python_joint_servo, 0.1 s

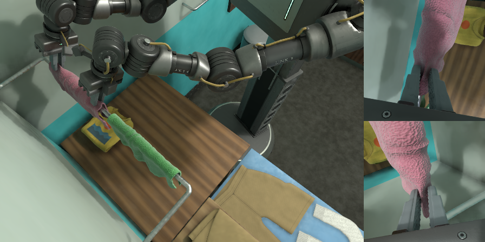R joints 68 0 -3 52 -17 -97 -84, 795 -238 1259, 40 -7 -91, 90 23 38, 13. L joints 67 -22 -14 51 -2 -94 -49, 741 -41 1259, 42 -11 -90, -89 -24 -38, 14. Torso joints 945. Base. Camera 733 437 1882, -23 -39 -89, -84 54 -2
right.servo_j([1.195, -0.001, -0.050, 0.912, -0.300, -1.698, -1.470])
right.gripper.move(0.013)
left.servo_j([1.173, -0.377, -0.243, 0.882, -0.039, -1.649, -0.861])
left.gripper.move(0.014)
torso.move(0.945)
base.move(0.000, 0.000, 0.000)

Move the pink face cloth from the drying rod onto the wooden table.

right.servo_j([1.201, -0.002, -0.053, 0.898, -0.299, -1.699, -1.470])
right.gripper.move(0.009)
left.servo_j([1.178, -0.379, -0.234, 0.872, -0.040, -1.649, -0.863])
left.gripper.move(0.009)
